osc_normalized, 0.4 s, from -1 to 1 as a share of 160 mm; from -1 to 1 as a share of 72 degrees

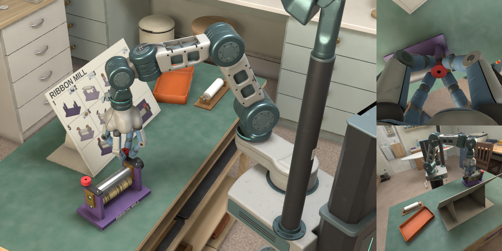R 403 366 142, 0 0 -100, -84 -54 0, 22, tips 0 -21 157, 20 0 157, 0 20 157, -21 0 157. Base. Camera -579 1028 1090, 59 -55 -59, -67 -74 2

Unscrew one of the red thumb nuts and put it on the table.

[0.004, -0.015, 0.098, 0.004, -0.003, -0.115, 0.90, 0.000, -0.018, 0.010, 0.030, -0.006, 0.024, 0.006, 0.034, 0.022, -0.026, -0.006, 0.017, 0.000, 0.000, 0.000]
